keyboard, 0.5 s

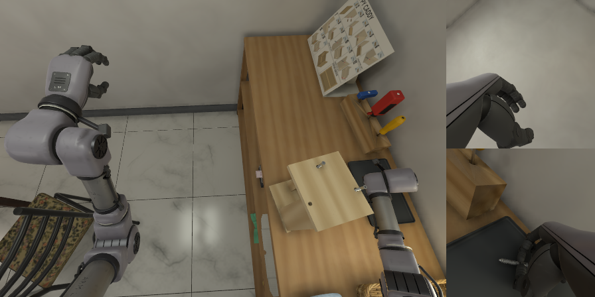R 648 790 207, 0 100 0, 94 0 34, 0, tips 15 37 107, 21 53 108, 5 44 65, -12 41 58, -27 38 53. L -293 358 360, -4 67 74, -9 74 -67, 36, tips 15 -21 124, 23 -72 125, 5 -73 125, -13 -72 122, -34 -74 110. Base. Head 0 66. Camera 1571, 0 91 41, 100 0 0

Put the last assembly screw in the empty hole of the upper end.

R> r31 w1 middle 0 1 0 ring 0 1 -1 little 0 1 -1 L> x1
